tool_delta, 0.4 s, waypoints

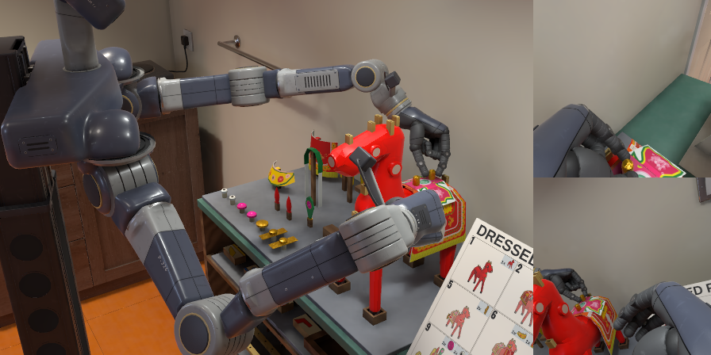R 190 493 883, -15 51 85, 96 -13 25, 29, tips 15 25 124, 21 69 125, 4 69 125, -12 70 122, -28 72 109. L 316 565 1172, 0 84 -55, -100 0 0, 4, tips 15 -33 125, 16 -60 126, 7 -44 64, -10 -42 57, -21 -41 52. Base. Camera 832, -2 44 90, 100 4 0

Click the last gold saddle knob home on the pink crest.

R500500500500500500499t500500500i500501500m500500500r500500500l500500500 L500500500500500500504t501504500i500497500m500501504r500501503l501502502 B500500500
